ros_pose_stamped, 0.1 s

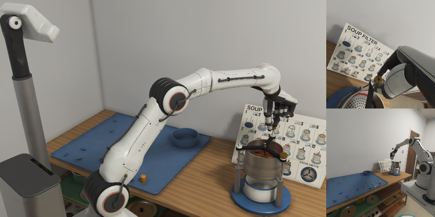R 823 -139 304, -1 0 -100, 100 1 -1, 10, tips 22 44 176, 22 87 178, 10 63 90, -15 60 80, -31 60 72. Base. Camera -442 -795 1036, 63 65 -42, 71 -71 -4
pose: {position: {x: 0.8231, y: -0.1391, z: 0.3042}, orientation: {x: -0.704, y: -0.710, z: 0.003, w: 0.004}}
gripper: {position: 0.0100}
thumb: {thumb_x: 0.0217, thumb_y: 0.0439, thumb_z: 0.1764}
index: {index_x: 0.0219, index_y: 0.0870, index_z: 0.1777}
middle: {middle_x: 0.0095, middle_y: 0.0633, middle_z: 0.0899}
ring: {ring_x: -0.0145, ring_y: 0.0603, ring_z: 0.0797}
little: {little_x: -0.0312, little_y: 0.0596, little_z: 0.0722}
base: {forward: 0.0000, left: 0.0000, turn_left: 0.000}

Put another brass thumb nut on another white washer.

pose: {position: {x: 0.8266, y: -0.1442, z: 0.3009}, orientation: {x: -0.705, y: -0.709, z: 0.001, w: 0.001}}
gripper: {position: 0.0000}
thumb: {thumb_x: 0.0225, thumb_y: 0.0561, thumb_z: 0.1734}
index: {index_x: 0.0239, index_y: 0.0761, index_z: 0.1749}
middle: {middle_x: 0.0094, middle_y: 0.0628, middle_z: 0.0904}
ring: {ring_x: -0.0145, ring_y: 0.0599, ring_z: 0.0798}
little: {little_x: -0.0304, little_y: 0.0589, little_z: 0.0726}
base: {forward: 0.0000, left: -0.0001, turn_left: 0.000}
